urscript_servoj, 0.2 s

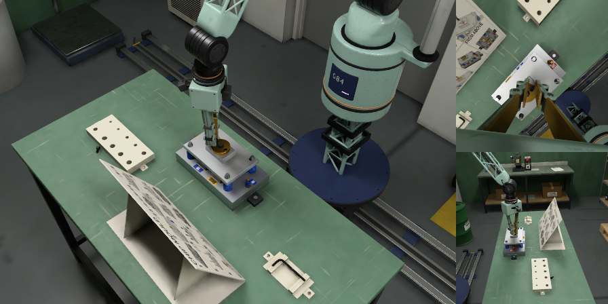R joints 2 38 107 -1 34 53, 768 -34 153, -1 0 -100, -82 -57 1, 17. Torso joints 167. Base. Camera 1390 741 1198, -44 -50 -75, -74 67 -1
servoj([0.0431, 0.6710, 1.8761, -0.0090, 0.5998, 0.9249])
rq_move(230)
set_torso([0.167])
set_base([0.000, 0.000, 0.0000])

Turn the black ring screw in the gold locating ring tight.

servoj([0.0486, 0.6653, 1.8883, -0.0011, 0.5907, 1.2797])
rq_move(254)
